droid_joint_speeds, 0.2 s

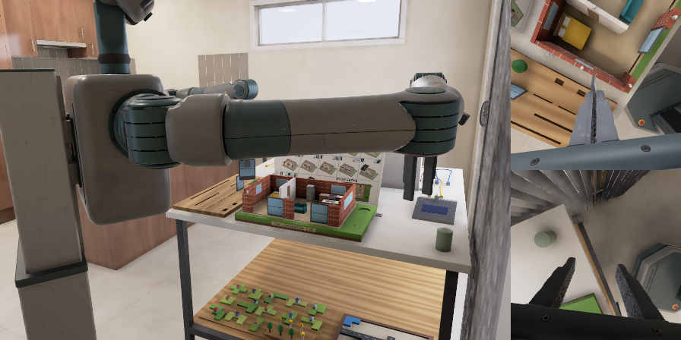R joints 92 38 -84 79 -90 97 -52, 704 -280 178, 0 0 -100, -100 -7 0, 66. L joints 86 55 -78 119 -88 99 45, 521 291 167, 0 1 -100, -33 -95 -1, 3. Torso joints 686. Base. Camera -97 -874 478, 47 85 -25, 87 -49 -2

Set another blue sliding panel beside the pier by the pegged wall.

[-0.01, 0.00, 0.00, 0.01, -0.01, -0.01, 0.01, 0.49, 0.03, -0.51, -0.02, 0.09, 0.03, -0.01, -0.79, 1.00, 0.008, 0.000, 0.000, 0.00]
